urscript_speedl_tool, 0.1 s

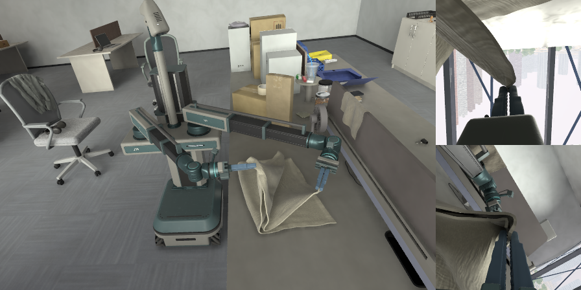R 75 639 840, 100 -5 -4, -6 -79 -61, 5. L 313 695 752, -49 19 -85, 87 10 -48, 3. Camera 848, -6 53 85, 99 10 0

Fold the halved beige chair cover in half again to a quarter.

speedl(in_tool([0.000, 0.000, 0.000, 0.00, 0.00, 0.00]), a=5) # right
rq_move(255) # right
speedl(in_tool([-0.009, -0.005, -0.008, 0.00, 0.00, 0.00]), a=5) # left
rq_move(255) # left
